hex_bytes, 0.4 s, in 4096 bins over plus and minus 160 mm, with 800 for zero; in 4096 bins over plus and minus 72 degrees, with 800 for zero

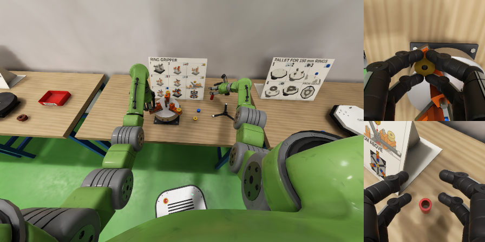R 237 625 713, -47 62 63, 80 0 60, 40, tips 18 -28 147, 18 28 147, -18 28 146, -18 -28 147. L -199 595 499, 0 100 0, 5 0 100, 2, tips 19 9 145, 18 -9 145, -18 -8 144, -18 9 145. Base. Camera 729, 0 83 56, 100 0 0

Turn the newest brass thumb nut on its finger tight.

800800800800800800AEC80080080080080080080080080080080080080480280280B803AA3EDF80A84D81A80078982880078F827800878827800800800
